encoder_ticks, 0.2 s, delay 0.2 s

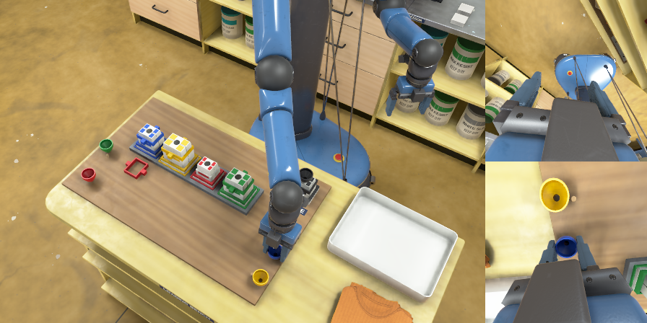R joints 11 38 41 -5 -73 36, 649 -348 42, 10 -10 -99, -72 -69 0, 40. L joints -10 -15 124 0 -109 -1, 330 172 107, 0 0 -100, -19 -98 0, 94. Torso joints 668. Base. Camera 1173 -580 1188, -58 16 -80, 27 96 0
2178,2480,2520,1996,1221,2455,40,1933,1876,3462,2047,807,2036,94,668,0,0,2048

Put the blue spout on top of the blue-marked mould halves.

2189,2437,2651,1999,1134,2437,35,1933,1875,3464,2046,807,2037,94,668,0,0,2048
